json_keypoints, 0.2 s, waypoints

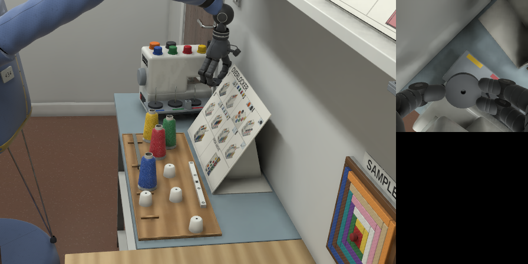R 851 207 148, -2 5 -100, -55 -84 -3, 45, tips 0 -35 159, 15 33 160, -15 32 160. Base. Camera 786 -1751 905, 1 90 -45, 100 3 8
{"arm": {"points": [853.2, 201.1, 267.9, 868.5, 234.3, 149.1, 832.9, 180.1, 147.1], "thumb": [0.0, -35.0, 159.2], "index": [15.2, 32.6, 160.3], "middle": [-15.2, 32.1, 160.1]}, "base": [0.0, 0.0, 0.000]}

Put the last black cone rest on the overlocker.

{"arm": {"points": [852.6, 202.6, 258.1, 863.7, 229.5, 139.0, 836.5, 188.0, 137.5], "thumb": [0.0, -27.5, 156.6], "index": [15.2, 25.8, 158.3], "middle": [-15.2, 26.8, 158.1]}, "base": [0.1, 0.3, -0.001]}
